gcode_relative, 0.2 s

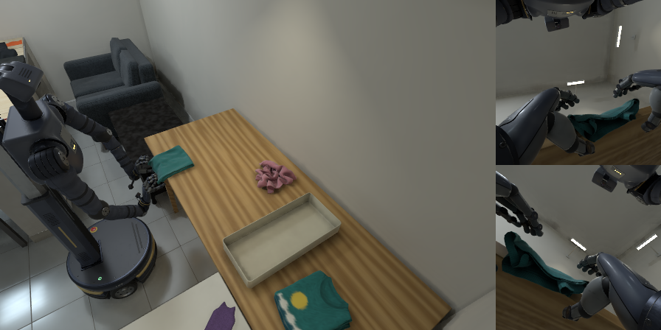R 431 -81 781, 95 8 31, -31 -3 95, 83, tips 14 -2 124, 21 96 126, 4 96 125, -12 96 122, -27 93 108. L 416 56 781, 78 -58 24, 31 2 -95, 85, tips 15 3 124, 21 -97 126, 4 -97 125, -13 -98 122, -27 -95 107. Base. Camera 398 -1229 1896, 33 64 -69, 89 -46 0

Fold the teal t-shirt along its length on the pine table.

T1 G91 G1 X12.7 Y1.4 Z-0.1 A0.0 B0.0 C0.0 S83.1
T2 G91 G1 X15.2 Y0.7 Z-0.3 A0.0 B0.0 C0.0 S85.4
